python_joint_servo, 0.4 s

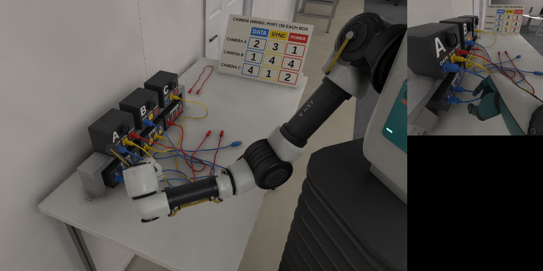R joints 25 5 61 -44 -93 149, 501 -425 52, 39 -41 -82, -74 -67 -2, 10, tips 15 29 124, 15 65 126, 7 44 74, -10 40 66, -21 39 59. Torso joints 452. Base. Camera 511 248 722, -25 -75 -62, -95 32 1
arm.servo_j([0.438, 0.079, 1.059, -0.760, -1.615, 2.594])
arm.gripper.move(0.010)
arm.move_thumb(0.015, 0.029, 0.124)
arm.move_index(0.015, 0.065, 0.126)
arm.move_middle(0.007, 0.044, 0.074)
arm.move_ring(-0.010, 0.040, 0.066)
arm.move_little(-0.021, 0.039, 0.059)
torso.move(0.452)
base.move(0.000, 0.000, 0.000)

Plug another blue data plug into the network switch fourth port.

arm.servo_j([0.409, 0.065, 1.108, -0.774, -1.638, 2.586])
arm.move_thumb(0.015, 0.029, 0.125)
arm.move_index(0.015, 0.064, 0.126)
arm.move_little(-0.021, 0.039, 0.060)
